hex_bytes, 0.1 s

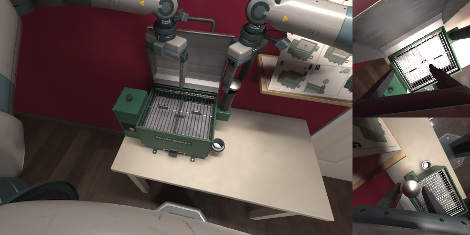R 213 427 449, 0 100 0, -79 0 -61, 72. L -34 433 491, 0 100 0, 84 0 -54, 120. Base. Head 12 55. Camera 760, 0 82 57, 100 0 0

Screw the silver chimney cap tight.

7F980A7F3800800800BFB800800800800800800102800800800800800
